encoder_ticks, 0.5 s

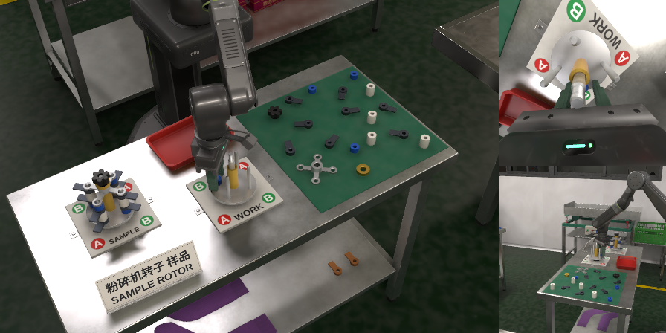R joints 19 60 70 0 50 117, 599 -254 757, 0 1 -100, 69 -72 -1, 37. Torso joints 413. Base. Camera 1450 -664 1802, -59 35 -73, 54 84 -3
2264,2731,2842,2051,2621,3381,37,413,0,0,2048

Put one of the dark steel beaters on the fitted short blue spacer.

2262,2661,2838,2051,2695,3384,37,413,0,0,2048
